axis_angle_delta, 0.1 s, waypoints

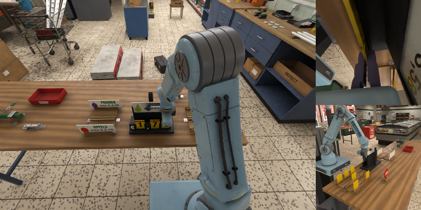R 446 131 946, 0 0 -100, 100 0 0, 4. Camera 20 183 1520, 69 -2 -73, -2 -100 0

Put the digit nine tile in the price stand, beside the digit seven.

position: 0.0 -0.1 0.0; rotation: -0.68 -0.70 -0.24 0.6; gripper: 2.2
